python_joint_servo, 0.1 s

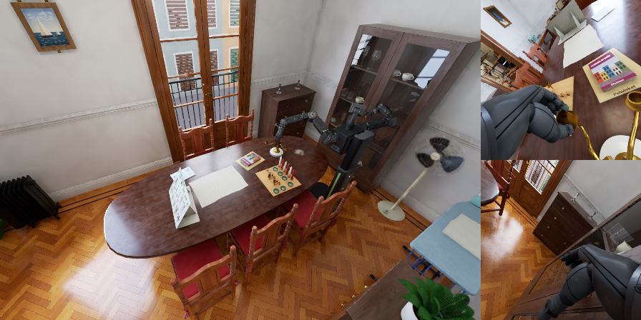R joints 59 134 -67 90 -43 61 133, 215 -645 343, 0 0 -100, 100 0 0, 81, tips 13 -10 103, 18 89 104, 3 90 105, -11 90 102, -24 88 86. L joints 112 -11 119 81 -154 -58 77, 484 488 242, -2 -2 -100, 49 -87 1, 18, tips 14 -23 104, 20 -55 105, 5 -53 105, -8 -36 47, -18 -36 43. Torso joints 705. Base. Camera -795 1778 1497, 63 -41 -66, -52 -85 3
right.servo_j([1.022, 2.341, -1.177, 1.576, -0.745, 1.073, 2.326])
right.gripper.move(0.081)
right.move_thumb(0.013, -0.010, 0.103)
right.move_index(0.018, 0.089, 0.104)
right.move_middle(0.003, 0.090, 0.105)
right.move_ring(-0.011, 0.090, 0.102)
right.move_little(-0.024, 0.088, 0.086)
left.servo_j([1.947, -0.201, 2.081, 1.419, -2.696, -1.010, 1.338])
left.gripper.move(0.018)
left.move_thumb(0.014, -0.023, 0.104)
left.move_index(0.020, -0.055, 0.105)
left.move_middle(0.005, -0.053, 0.105)
left.move_ring(-0.008, -0.036, 0.047)
left.move_little(-0.018, -0.036, 0.043)
torso.move(0.705)
base.move(0.000, 0.000, 0.000)

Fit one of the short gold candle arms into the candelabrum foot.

right.servo_j([1.022, 2.341, -1.177, 1.575, -0.745, 1.073, 2.326])
left.servo_j([1.936, -0.203, 2.093, 1.412, -2.723, -1.005, 1.370])
left.gripper.move(0.004)
left.move_thumb(0.016, -0.041, 0.099)
left.move_index(0.019, -0.045, 0.101)
left.move_middle(0.005, -0.045, 0.102)
left.move_ring(-0.008, -0.035, 0.047)
